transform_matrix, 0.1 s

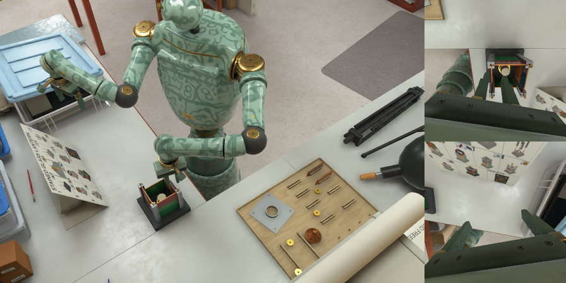R 408 -398 1122, 0 0 -100, 0 -100 0, 110. L 472 135 1008, 1 -1 -100, 77 -63 1, 26. Base. Camera 1028 661 2142, -54 -33 -77, -50 87 -2
right matrix: 1.000 0.000 -0.001 0.408 0.000 -1.000 0.001 -0.398 -0.001 -0.001 -1.000 1.122; gripper: 0.110
left matrix: 0.633 0.774 0.009 0.472 0.774 -0.633 -0.012 0.135 -0.004 0.014 -1.000 1.008; gripper: 0.026
base: 0.000 0.000 0.000

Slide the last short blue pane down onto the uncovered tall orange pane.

right matrix: 1.000 0.000 0.000 0.408 0.000 -1.000 0.000 -0.398 0.000 0.000 -1.000 1.122
left matrix: 0.734 0.679 -0.002 0.425 0.679 -0.734 -0.012 0.181 -0.010 0.007 -1.000 0.996
